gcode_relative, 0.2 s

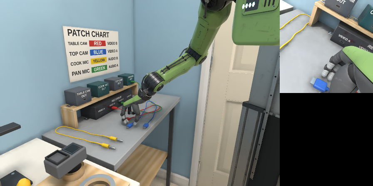R 302 -391 823, 8 10 -99, 64 -77 -3, 33, tips 15 22 125, 24 71 126, 6 71 125, -10 40 66. Base. Camera 506 273 1174, -34 -89 -29, -93 36 -1

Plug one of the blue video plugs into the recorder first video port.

G91 G1 X0.5 Y0.4 Z-8.4 A0.4 B0.0 C0.1 S33.8
